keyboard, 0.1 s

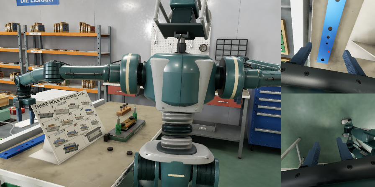R 528 299 1262, -1 100 0, -10 0 -99, 42. L -589 414 1201, 0 100 0, 92 0 -40, 78. Base. Camera 561, 1 21 98, 100 -2 0

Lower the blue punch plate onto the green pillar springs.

L> d1 f26
